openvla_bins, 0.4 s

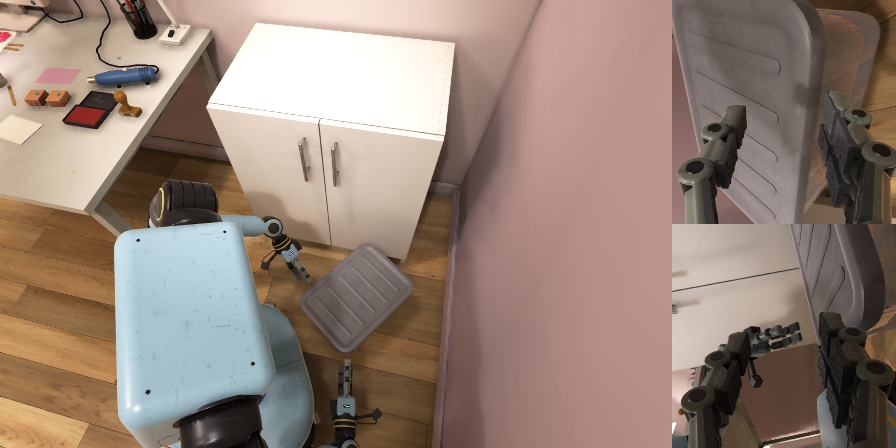R 32 435 1085, 4 -79 62, -8 61 79, 47. L -110 194 1263, 47 80 36, -47 -11 88, 52. Camera 1466, -4 -51 -86

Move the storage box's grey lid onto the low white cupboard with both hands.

130 131 147 128 128 128 116 124 137 141 128 128 128 127
